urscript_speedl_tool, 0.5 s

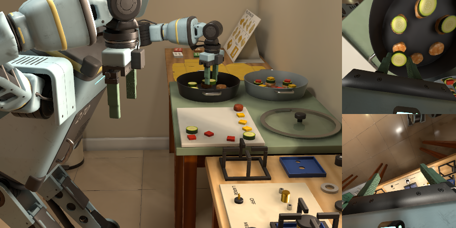R -100 318 883, 0 100 0, 19 0 98, 110. L 166 544 1779, -1 100 0, 66 0 75, 40. Base. Camera 629, 0 36 93, 100 0 0

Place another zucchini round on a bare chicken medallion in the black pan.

speedl(in_tool([0.000, 0.000, 0.000, 0.00, 0.00, 0.00]), a=5) # right
rq_move(0) # right
speedl(in_tool([0.003, 0.001, 0.024, 0.00, 0.00, 0.00]), a=5) # left
rq_move(164) # left
set_base([0.000, 0.000, 0.000])
